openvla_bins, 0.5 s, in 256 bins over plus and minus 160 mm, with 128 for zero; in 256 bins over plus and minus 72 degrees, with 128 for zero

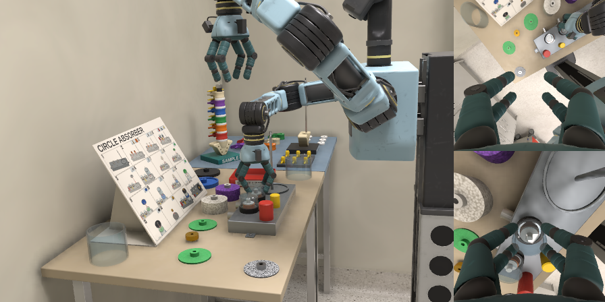R 85 107 1386, 5 97 23, 98 -9 18, 32, tips 19 -24 130, 19 24 130, -19 25 131, -19 -25 131. L 12 -179 1101, 5 97 23, 75 -19 64, 42, tips 19 29 131, 19 -29 131, -19 -29 131, -19 29 131. Base. Camera 506, -5 -97 -23

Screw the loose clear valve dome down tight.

128 128 128 134 231 152 40 128 128 128 128 128 128 128 128 128 128 128 128 128 128 128 128 128 128 98 128 128 128 128 128 128 128 128 128 128 128 128 128 128 128
